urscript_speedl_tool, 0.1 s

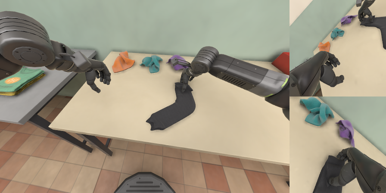R 223 381 421, -2 100 -8, 23 8 97, 73, tips 15 3 124, 21 91 125, 4 91 125, -13 92 121, -28 92 108. L -171 266 291, -1 100 0, -39 0 -92, 37, tips 15 -21 124, 21 -72 125, 4 -73 125, -13 -73 121, -28 -75 109. Base. Head 0 34. Camera 399, 0 75 66, 100 0 0

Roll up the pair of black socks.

speedl(in_tool([0.000, 0.000, 0.000, 0.00, 0.00, 0.00]), a=5) # right
rq_move(63) # right
set_thumb([0.000, 0.000, 0.000]) # right
set_index([0.000, 0.000, 0.000]) # right
set_middle([0.000, 0.000, 0.000]) # right
set_ring([0.000, 0.000, 0.000]) # right
set_little([0.000, 0.000, 0.000]) # right
speedl(in_tool([0.000, 0.000, 0.000, 0.00, 0.00, 0.00]), a=5) # left
rq_move(157) # left
set_thumb([0.000, 0.000, 0.000]) # left
set_index([0.000, 0.000, 0.000]) # left
set_middle([0.000, 0.000, 0.000]) # left
set_ring([0.000, 0.000, 0.000]) # left
set_little([0.000, 0.000, 0.000]) # left
set_base([0.000, 0.000, 0.00])
set_head([0.00, 0.00])
